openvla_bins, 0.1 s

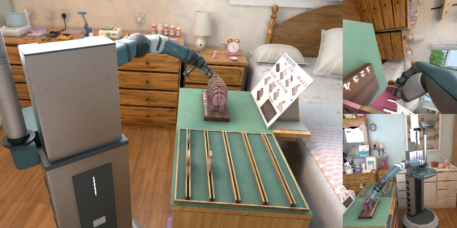R 228 -212 1570, 68 64 37, 4 -53 85, 1, tips 15 37 124, 22 53 126, 5 53 126. Base. Camera 706, 3 -87 -49

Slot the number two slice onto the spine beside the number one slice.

128 128 128 128 128 128 0 128 128 128 128 128 128 128 128 128 128 128 128
